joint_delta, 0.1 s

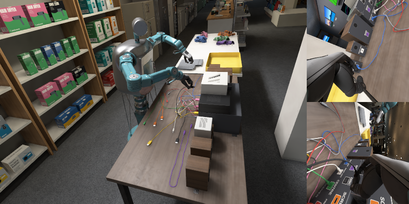R joints 85 59 -84 115 67 -38 -34, 543 -181 188, 62 -7 -78, 11 99 0, 6, tips 18 32 107, 18 61 109, 7 45 63. L joints 60 91 -63 131 56 -50 20, 430 372 163, 13 24 -96, -89 46 0, 9, tips 18 -30 106, 18 -64 108, 7 -43 74. Torso joints 302. Base. Camera 743 -1378 830, -34 78 -52, 94 33 -12

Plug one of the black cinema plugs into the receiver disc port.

R484442469461489536474494t503527480i506472478m500500500 L499500499500500501500500t500500500i500500500m500500500 B500500500
